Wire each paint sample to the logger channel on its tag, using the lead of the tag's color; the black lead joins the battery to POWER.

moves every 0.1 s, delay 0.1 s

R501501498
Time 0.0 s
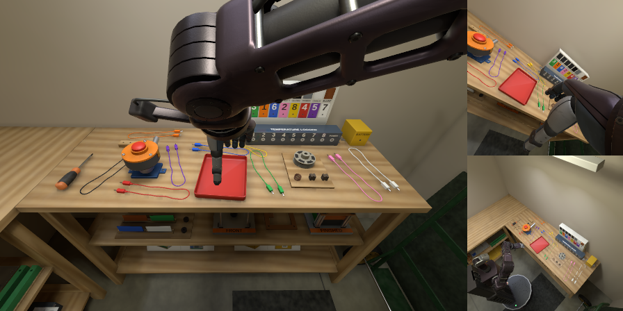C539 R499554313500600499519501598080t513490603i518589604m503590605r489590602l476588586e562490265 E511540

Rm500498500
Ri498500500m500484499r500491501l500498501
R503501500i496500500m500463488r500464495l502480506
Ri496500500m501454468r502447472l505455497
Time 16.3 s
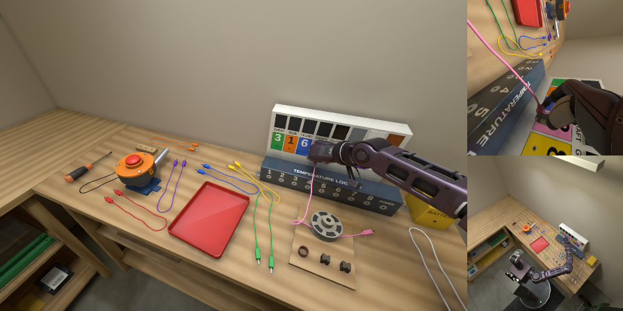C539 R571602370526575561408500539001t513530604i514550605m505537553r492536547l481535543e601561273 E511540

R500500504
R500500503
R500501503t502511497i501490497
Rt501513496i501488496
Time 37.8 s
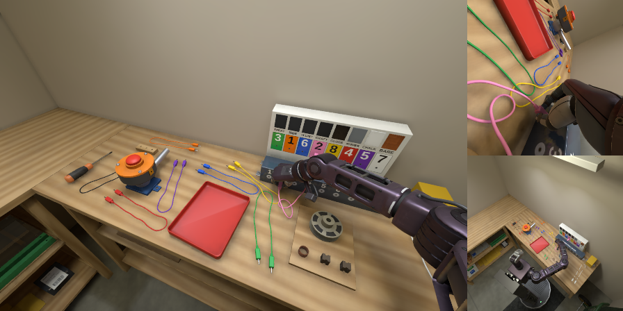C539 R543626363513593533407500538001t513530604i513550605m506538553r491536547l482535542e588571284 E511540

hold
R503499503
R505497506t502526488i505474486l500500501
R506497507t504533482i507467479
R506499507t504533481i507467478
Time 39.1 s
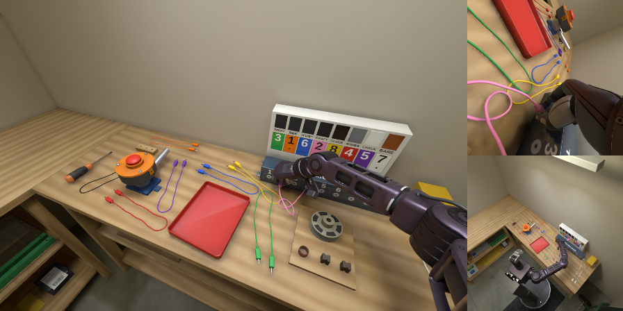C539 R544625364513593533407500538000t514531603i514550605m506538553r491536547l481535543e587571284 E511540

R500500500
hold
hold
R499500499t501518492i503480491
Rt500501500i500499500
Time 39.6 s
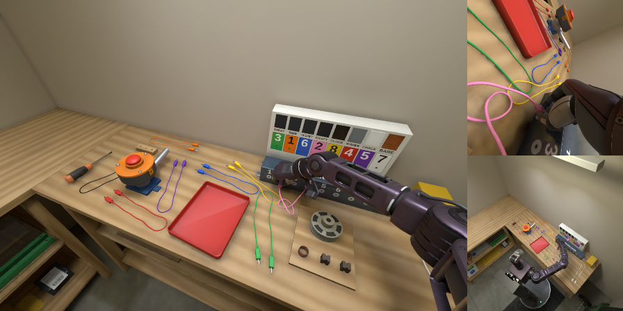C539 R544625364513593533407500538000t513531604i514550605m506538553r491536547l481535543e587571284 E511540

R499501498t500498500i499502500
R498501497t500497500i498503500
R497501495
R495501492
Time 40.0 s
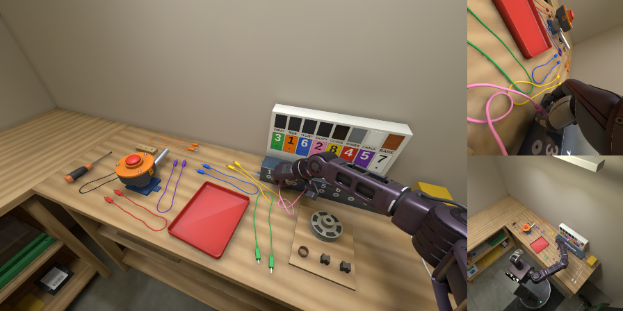C539 R543625363514593534408500538005t513528604i513553605m506538553r491536547l481535543e587571284 E511540

R494502490t500497500m500500502r500500501l500500501e506492498
R494502491m500498503r500498503l501498502e505493498
R496501494
Ri499500500m500498504r500500502l500500501
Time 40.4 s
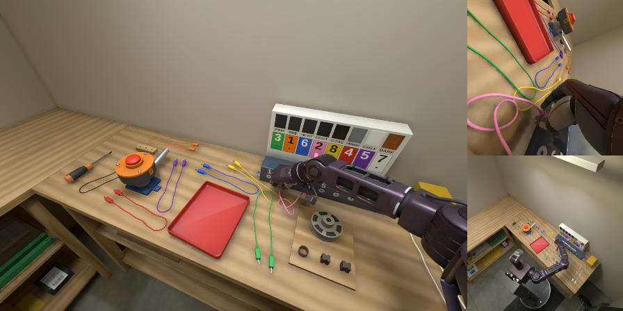C539 R541625360514593534408500538007t513525604i513554605m506537555r492535549l482534545e589569283 E511540

Rm500498503r500498503l500500504
Rt500499501m500501505r500498503
Rr500498503
Rt500503501i501494500m500501504r500501503l501499502
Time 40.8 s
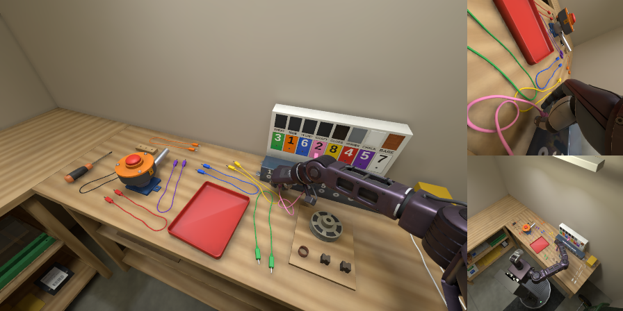C539 R541625360514593534408500538008t513524604i513554606m506536560r492533553l482533548e590569282 E511540

Rt500505500
Rt500506500i501494500
Rt500506500i501494500
Rt500505500i501494500
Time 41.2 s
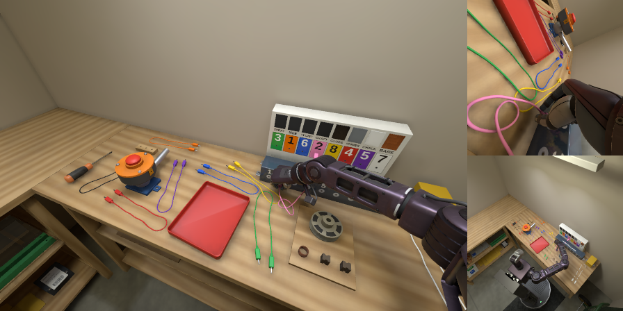C539 R541625360514593534408500538000t513529605i514548606m506536563r492534555l482532550e590569282 E511540

hold
Rt500508497i501491497m500500499
Rt501515495i502485494m500500497r500500498l500500498
Rt501520493i503481492
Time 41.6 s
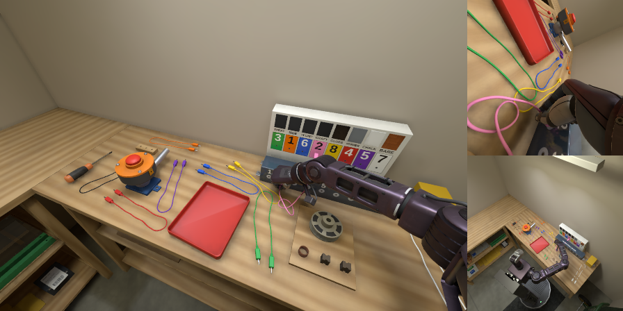C539 R541625360514593534408500538000t513530605i514544606m506536562r492534555l482532550e590569282 E511540

Rm500500497r500500498l501500498
Rt501521492i503482492m500500497r500500498l501501498
Rr500500498
Rt502521492m500500497r500500498l500500498
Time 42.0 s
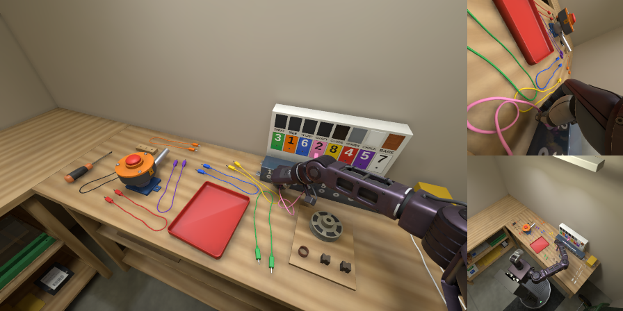C539 R541625360514593533408500538000t513531605i515543605m506536558r492534552l483533547e590569282 E511540

hold
Rm500500497r500500498l500500498
hold
R501500502m500501498r500500498l500501498
R503500505
R505499508i503481491m500501499r500501498
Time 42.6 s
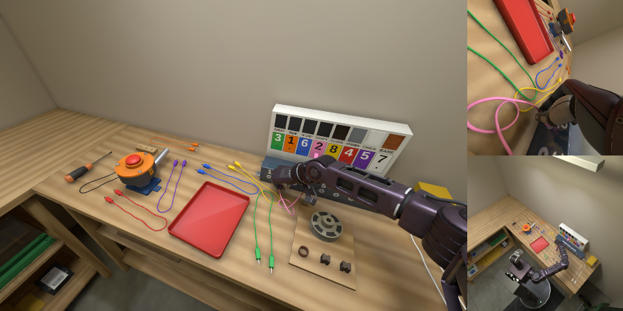C539 R541625360513593533408500538000t513531605i515543606m506537554r492534549l482533544e589569283 E511540

R507499510t501521491l500501499
R507499510
Rr499501499
R506498507501501500500
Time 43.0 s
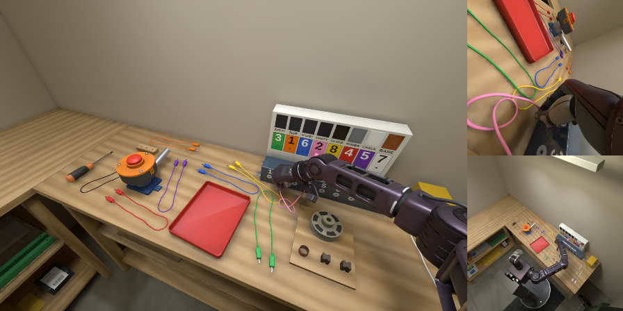C539 R543626362513594533407500537000t516533605i514544606m506538553r492535548l482535543e589570284 E511540

hold
hold
R508498510
R510497512
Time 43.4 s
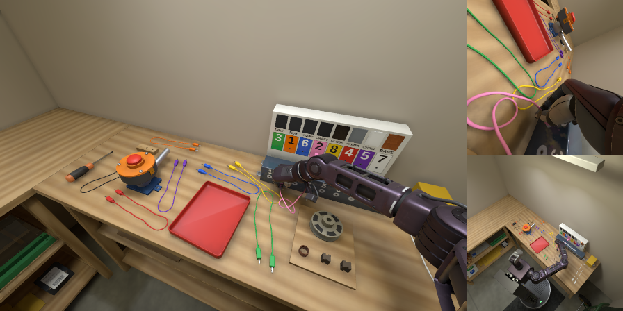C539 R543626362513594532407500537000t516533605i514544606m506538553r491535547l482535543e589570284 E511540

R510497512
hold
R505499506
R501500501
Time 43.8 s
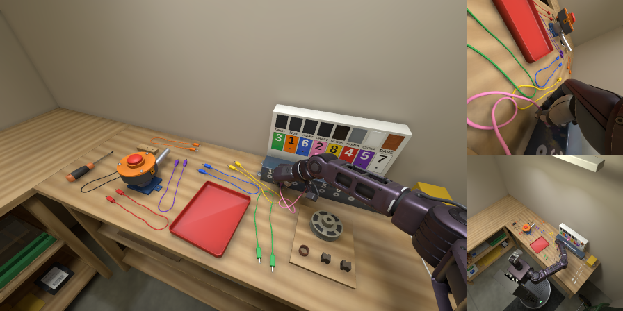C539 R543626363513594532407500537000t516533605i514544606m506538553r491535547l482535543e588571285 E511540

R499500500
R499500499
hold
hold
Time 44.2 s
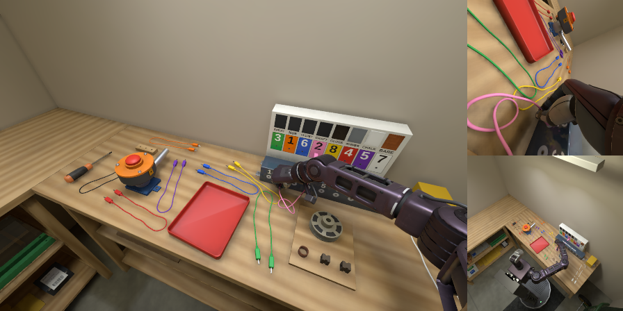C539 R542626361513594533408500538000t514534605i514544606m506538553r491535547l482535543e589570283 E511540

E498500
E482502
E453506
E419511
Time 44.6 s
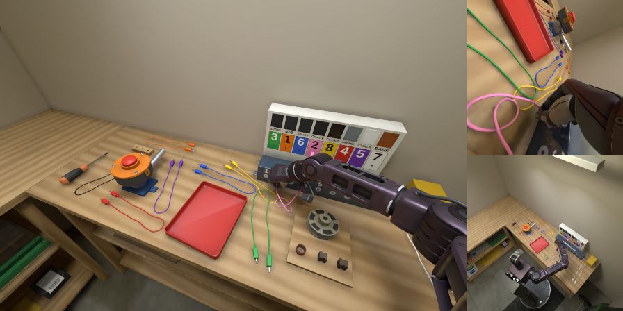C540 R537626362512593534406500534000t514534604i514544606m506538553r491535547l482535543e587570286 E509540

E391515
E375517
E375517
E391514
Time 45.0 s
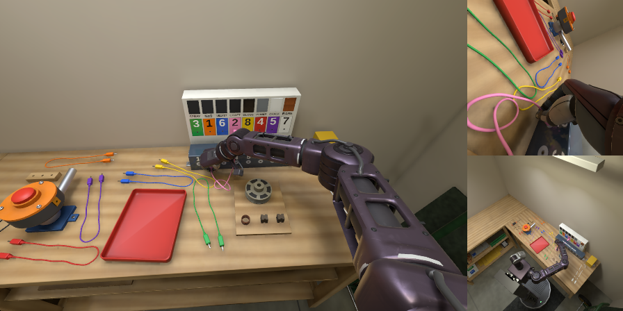C543 R472624364496593535401500489000t514534604i514544606m506538553r491535547l482535543e551569319 E482543

E423510
hold
hold
hold
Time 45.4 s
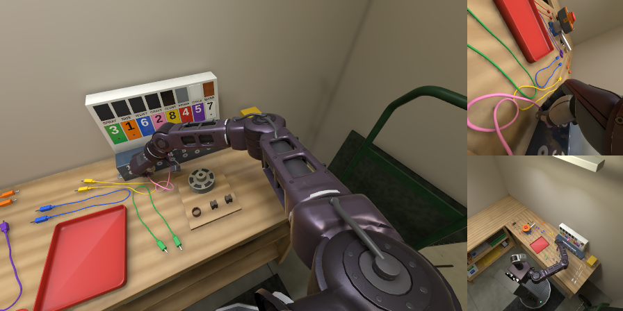C546 R429623348484593532410500457000t514534604i514544606m506538553r491535547l482535543e519568330 E464546

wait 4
Rt500517493i503482492r500501500
Rt499506497i501493497m500499503r500500501l501499502
Rt498494499i499507499m500499507r500499504l501499505
Rt498488500i498513500m500501507r500498507l500499504
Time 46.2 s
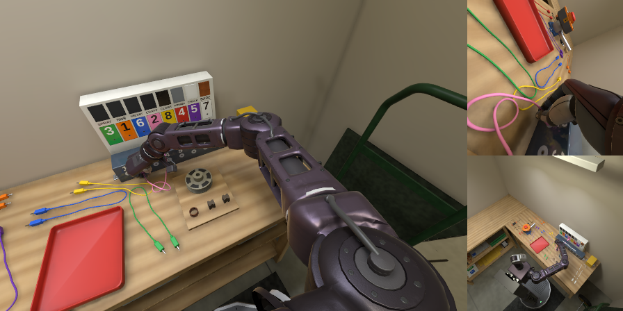C546 R428623347484593532410500456000t514533605i514544606m506537554r491536547l482534543e518568330 E463546

Rt499488500i499514499m500500503
Ri499512500m499500502r500500504l500500501
Rt500497500i500504500r500500502l500500501
Ri500499500m500500502l500500501
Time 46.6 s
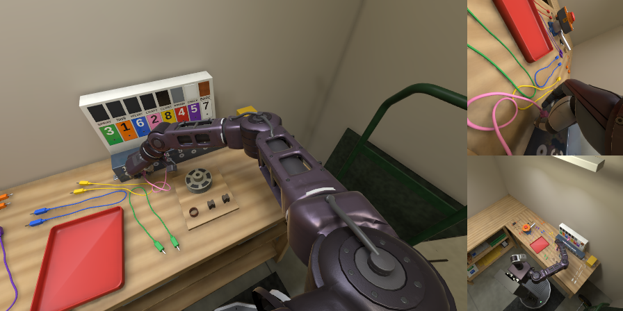C546 R428623347484593532410499456013t513521604i513558605m505537560r491534554l482533547e518567330 E463546

Rt500501500l500500501
Ri500498500l500500501
R500495497m500500501
R502485494l501500501
R504474490
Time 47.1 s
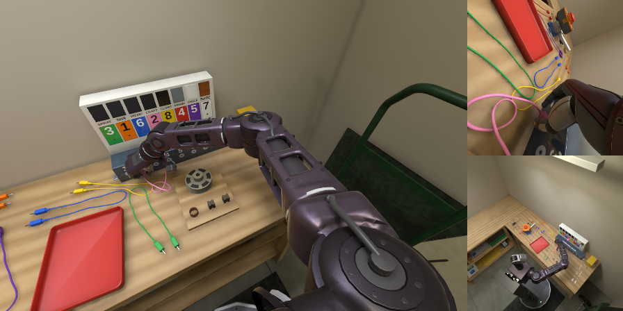C546 R428621347484593532410500456013t513522604i513557605m505537562r491534555l481533549e518567330 E463546

R506467487e510476506
R506462486e511473505
R507458485l500499501e511472504
R506458485
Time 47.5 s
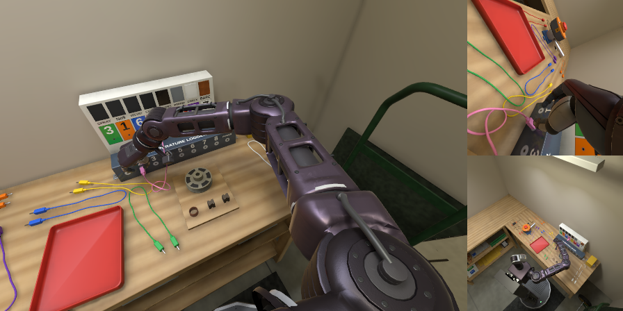C546 R430607342484593532410500456012t513521604i513557605m505537562r491534555l482533549e522558332 E463546

R506467487
R504477492
R501490495
hold
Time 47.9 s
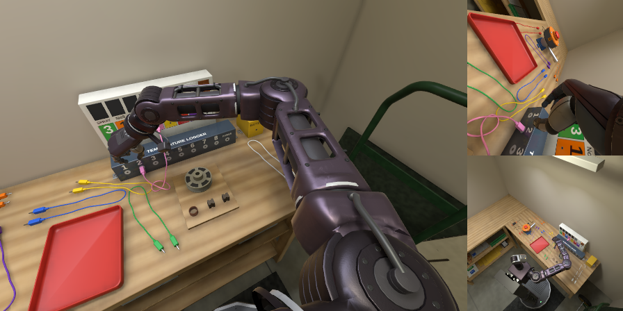C546 R433593338484593532410500457012t513522604i513557605m505537562r491534555l482532550e525550333 E463546

hold
R500501499
hold
R500498499
R500493499e500491500
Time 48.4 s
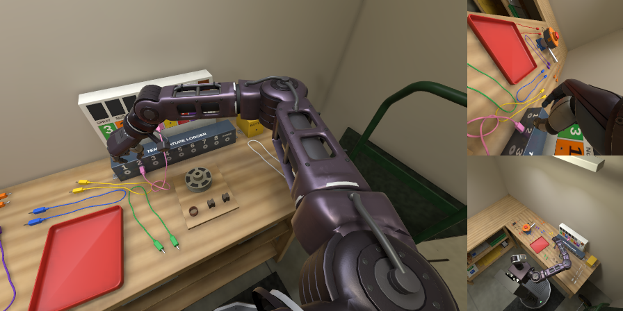C546 R433593338484593532410500456012t513522604i513557605m505537562r491534555l482532550e525549333 E463546

R500487499e500484500
R500481498e500479500
R500477498e500477500
R499477498e500477500
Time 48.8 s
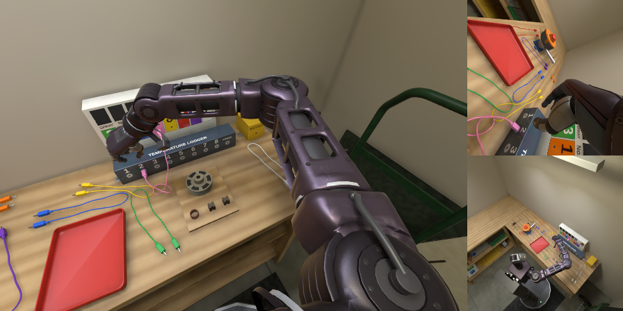C546 R433592338484593532410500456012t513522604i513557605m505537562r491534555l482532550e526550333 E463546

R499476499e500475500
R500477499e500475500
R500478498e501476500
R500479498e501476500
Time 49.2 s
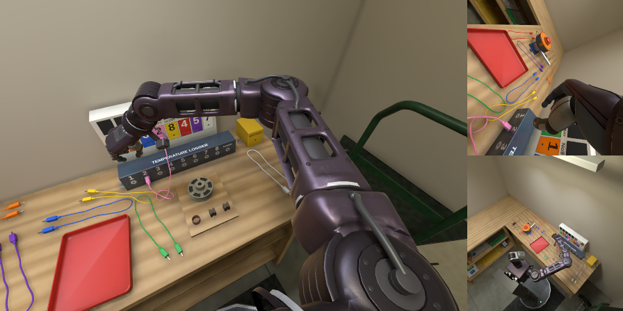C546 R433591338484593532410500456012t513522604i513557605m505537562r491534555l482532550e525550333 E463546

R500477498e500475500
R500479499e500476500
R500479499e500477500
R499481499e500478500
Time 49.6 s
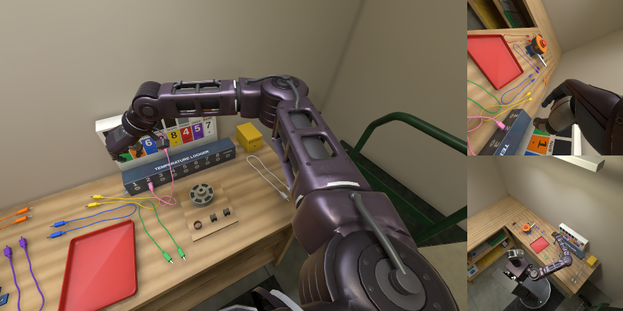C546 R433591338484593532410500456012t513522604i513557605m505537562r491534555l482532550e526550333 E463546

R499479498e500476500
R500477498e501475500
R500477498e501475500
R500478498e501476500
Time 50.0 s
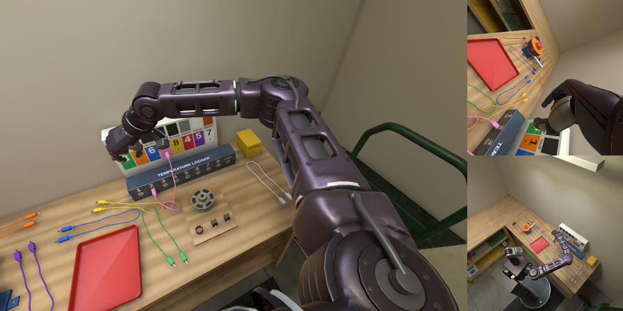C546 R433591338484593532410500456012t513522604i513557605m505537562r491534555l482532550e525550333 E463546

R500478498e500476500
R500479498e500476500
R500482499e500478500
R499488499e500482500
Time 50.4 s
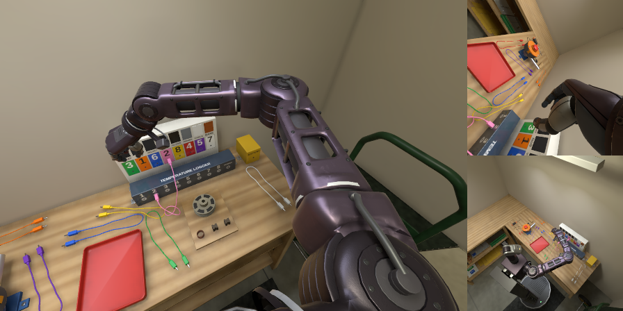C546 R433591338484593532410500456012t513522604i513557605m505537562r491534555l482532550e526550333 E463546

R499494498
hold
R500500498
hold
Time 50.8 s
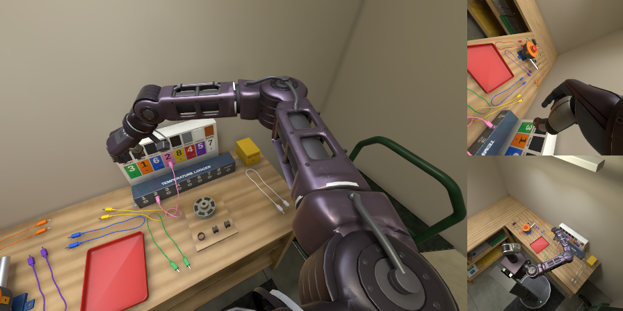C546 R432593338484593532410500456012t513522604i513557605m505537562r491534555l482532550e525549333 E463546

hold
hold
B499496500
B497485500
B495471500
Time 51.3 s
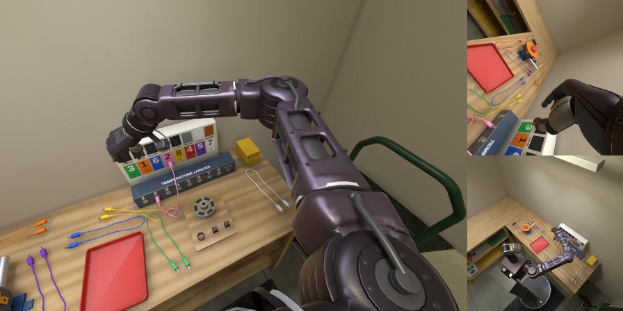C546 R433593338484593532410500456012t513522604i513557605m505537562r491534555l482532550e526549333 E463546

B493461500
B492456500
B492457500
B494463500
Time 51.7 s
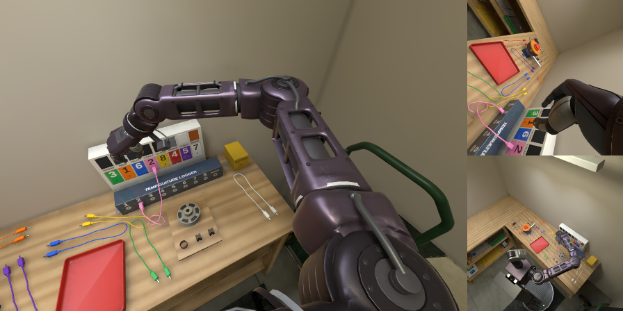C546 R433592338484593532410499456012t513522604i513557605m505537562r491534555l482532550e523549331 E463546

B496475500
B498489500
hold
hold
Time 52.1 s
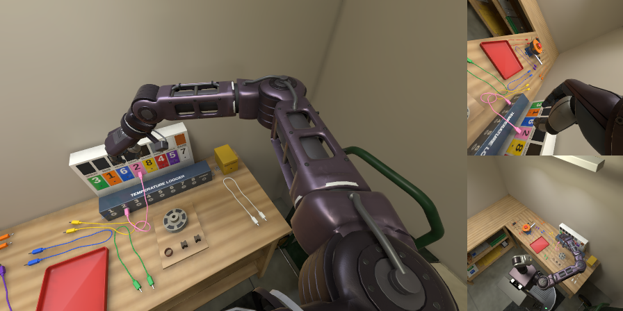C546 R431592337484593532410499456012t513522604i513557605m505537562r491534555l482532550e523549332 E463546

hold
hold
hold
hold
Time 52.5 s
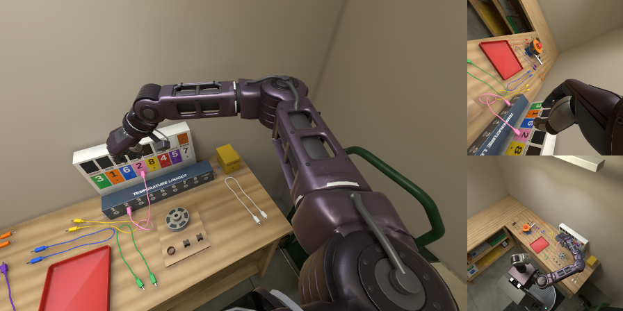C546 R433592338484593532410500456012t513522604i513557605m505537562r491534555l482532550e526549333 E463546

hold
hold
hold
hold
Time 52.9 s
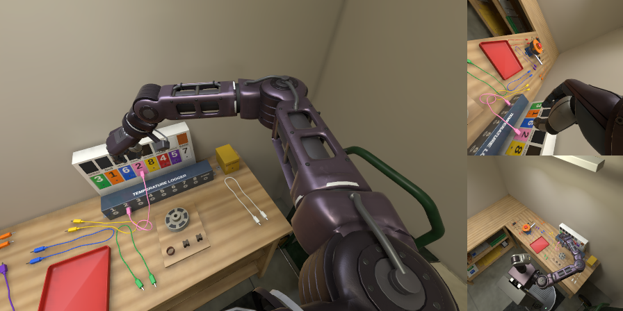C546 R433592338484593532410500456012t513522604i513557605m505537562r491534555l482532550e526549333 E463546

R514503499498500499500
R528507500496499498500
R540515501493498497500
R544523501492498496500
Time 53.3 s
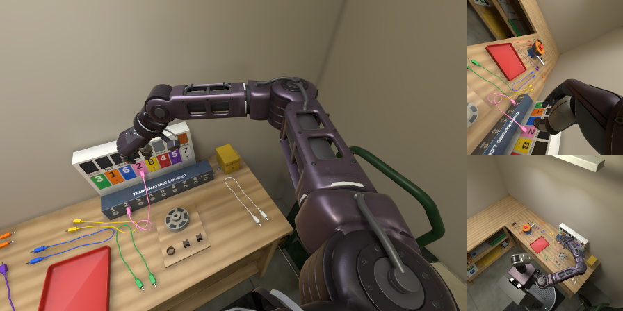C546 R440594338486595528410500456012t513522604i513557605m505537562r491534555l482532550e531550333 E463546

R543530501491498495500
R541535501490498494500
R539537501490498494500
R539537501491498495500e524512494
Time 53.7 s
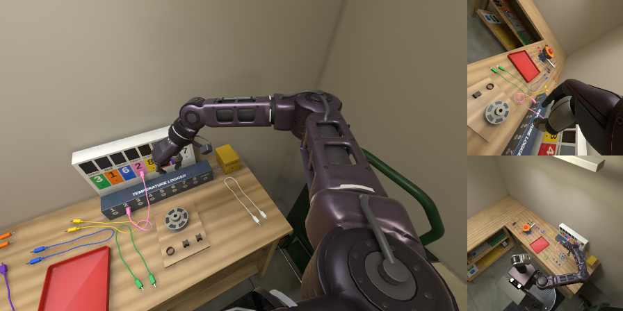C546 R458607339492599515412500453012t513522604i513557605m505537562r491534555l482532550e544556332 E463546

R539537501491498495500e521510494
R539538501491498494500
R539538501491497494500
R538538501491497494500
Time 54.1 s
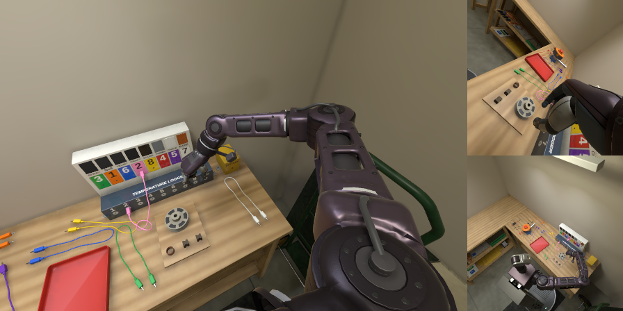C546 R474623339499600502413500450012t513522604i513557605m505537562r491534555l482532550e552562329 E463546

R538538502491498494500
R539538502491498494500
R539538501491498494500
R538538501491498494500
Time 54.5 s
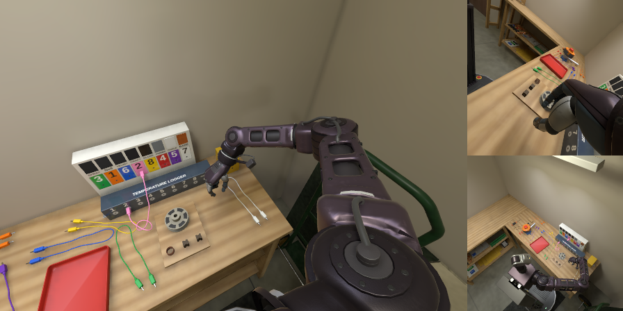C546 R491638340507599488415499447012t513522604i513557605m505537562r491534555l482532550e556569327 E463546

R537538501491498494500
R537539501492498494500e492515498
R536540501493498494500
R534539501493498495500
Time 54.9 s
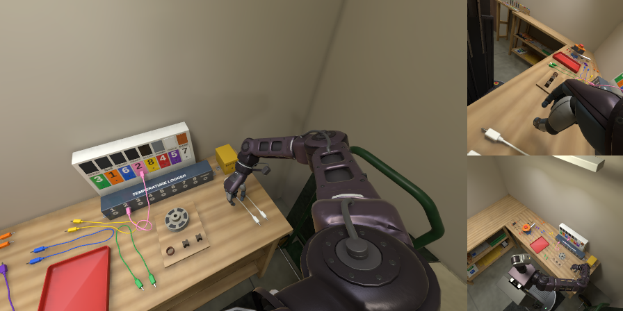C546 R507654340515596476416499445012t513522604i513557605m505537562r491534555l482532550e555576325 E463546

R528535501494498495500
R520526501497499496500
R511515500499500498500
R505506500500500499500
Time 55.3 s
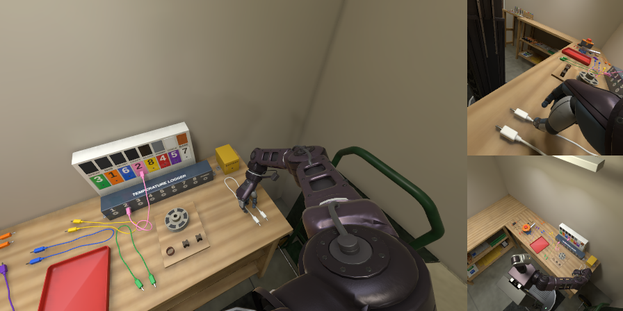C546 R518667340521593469417500444012t513522604i513557605m505537562r491534555l482532550e547586323 E463546

hold
R500501500
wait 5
R499501500
hold
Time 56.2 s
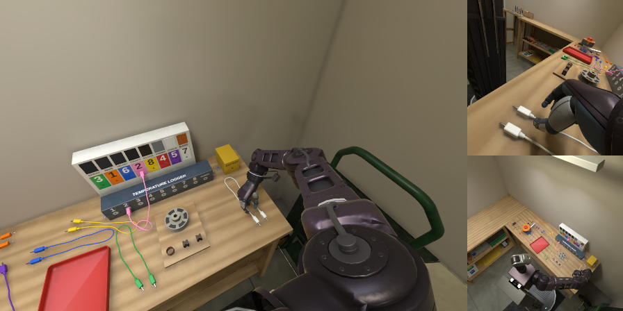C546 R519667341521593469417500444012t513522604i513557605m505537562r491534555l482532550e546587323 E463546

hold
hold
R503507495
R506513491
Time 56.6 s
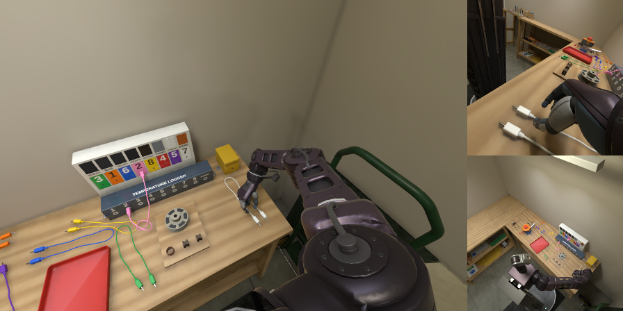C546 R519668341521593469417500444012t513522604i513557605m505537562r491534555l482532550e546587323 E463546

R507515489
R506513490
R505512492
R504510493
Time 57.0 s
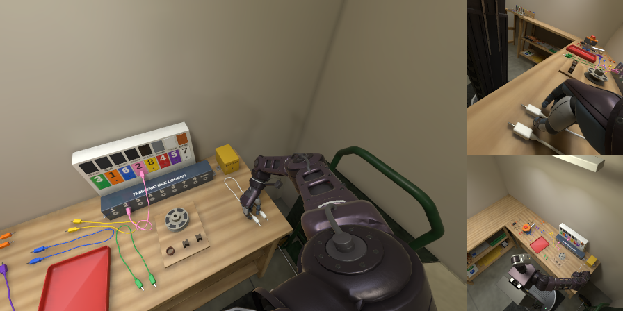C546 R521673337521593469417500444012t513522604i513557605m505537562r491534555l482532550e547590321 E463546

R502506495
hold
Rt500504499i500496499
R500502500499500500500t501511497i501489497m500500497r500500498l501500498
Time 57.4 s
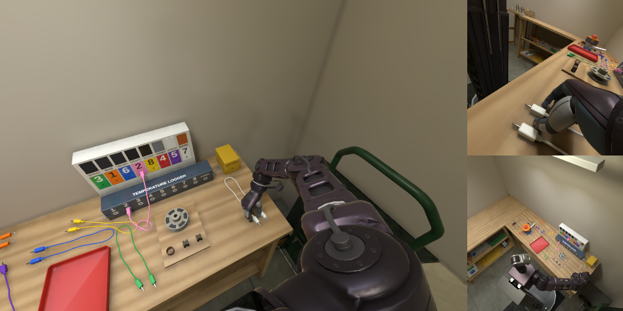C546 R522675336521593469417500444012t513522604i513557605m505537562r491534555l482532550e548591320 E463546

Rt501517495i502484495
Rt499496501i499505501m500500501r500500501l500501500
R499501499t499492502i499508502m500500502l500500501
Rt499491502i499509502
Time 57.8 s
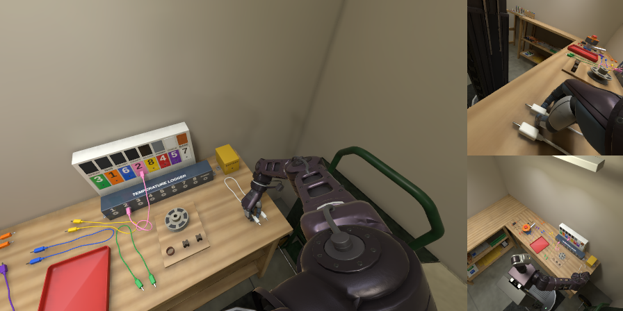C546 R522675335521593468417500444005t513527603i513553604m506537561r492533555l482533549e547592320 E463546

Rt499492502
Rt499502501i500498501
Rt499504500i500496500
Rt499505500i500494500
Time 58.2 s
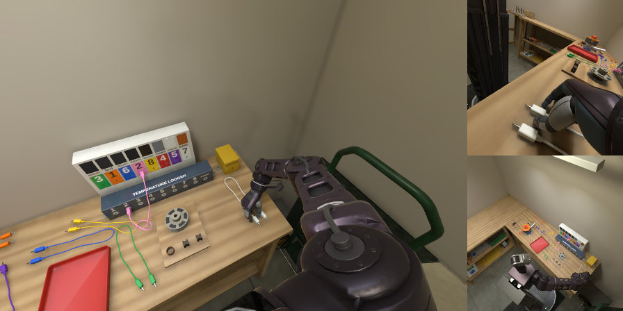C546 R522675336521593469417499444011t513523605i513557606m506537562r492533556l482533550e547591320 E463546

Rt500506500i501493500
Ri501494500
Rt499506500i501493500
Rt499507499i501493499
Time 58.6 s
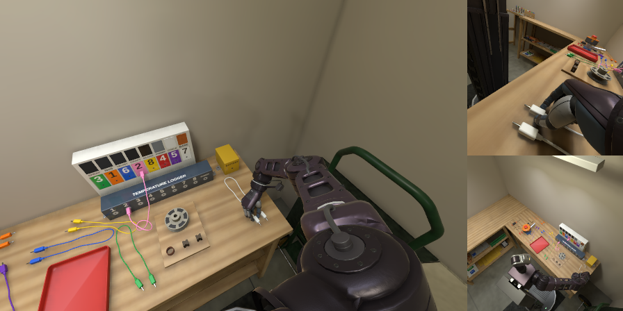C546 R522675336521593469417500444004t514526605i513550606m506537562r492533556l482533550e547591320 E463546

Rt499506498i500495498r500500499
Rt499510496i501491496m500500498r500500498l500501499
Rt500514495i502487495m500500497r500500497l501500498
Ri502488495l501500498
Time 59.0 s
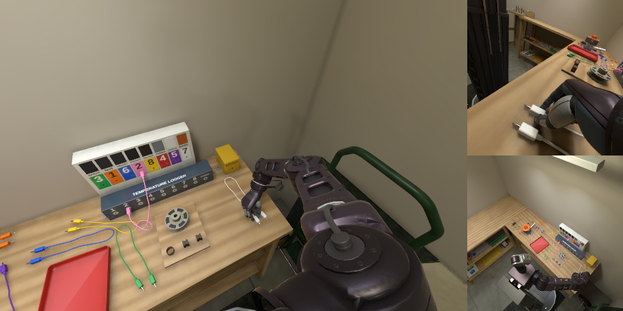C546 R522675336521593469417500444003t514527605i513548606m506537561r492533554l482533549e547591320 E463546

Rm500500497r500500497l501500498
Rl500500498
Rm500500497r500500498l500500498
Rr500500498l500500498
hold
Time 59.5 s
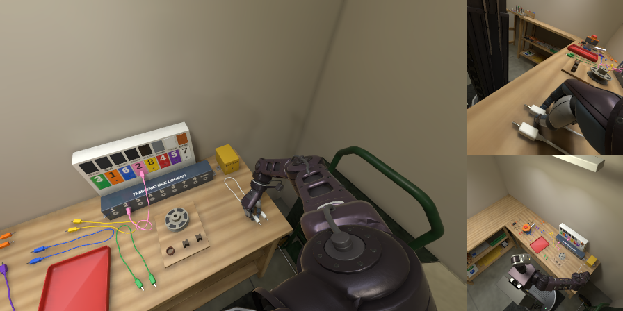C546 R522675336521593469417500444002t514527605i513548605m506537557r492533551l482533546e547591320 E463546

R499493499500501500500t501520493i503483493m500500498r500501498l500501498
R498478500500503500500t501521492i503482492m500500498
R495469502501510499500t501518493i502484493m500500498r500501498e531468507
R489471503501519498500t502512497i499489496m500501498l500501499
